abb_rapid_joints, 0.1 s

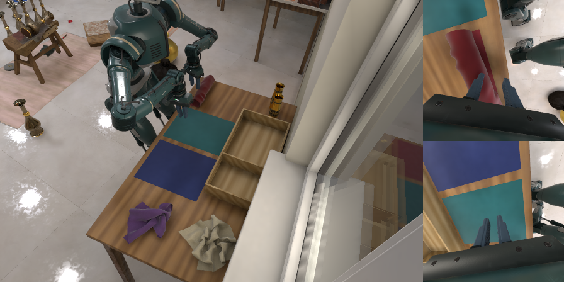R joints 78 63 -87 142 71 -89 -7, 319 -210 120, 17 -2 -99, -98 8 -17, 16. L joints 47 35 -75 138 51 -106 152, 270 94 56, 11 -2 -99, -86 50 -10, 41. Torso joints 368. Base. Camera 694 -1137 1102, -15 63 -76, 95 31 6
T_ROB_R: MoveAbsJ [78.0,63.0,-87.0,141.7,70.6,-88.6,-6.7], vmax, fine, tool0;
T_ROB_R: g_MoveTo 15.8;
T_ROB_L: MoveAbsJ [46.9,34.7,-74.8,137.7,51.1,-105.9,151.6], vmax, fine, tool0;
T_ROB_L: g_MoveTo 40.7;
Set_torso [368.5];
Set_base [0.0,0.0,0.0];

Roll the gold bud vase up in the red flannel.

T_ROB_L: MoveAbsJ [47.6,34.4,-73.8,138.1,52.6,-106.9,152.0], vmax, fine, tool0;
Set_base [-0.1,0.0,0.0];
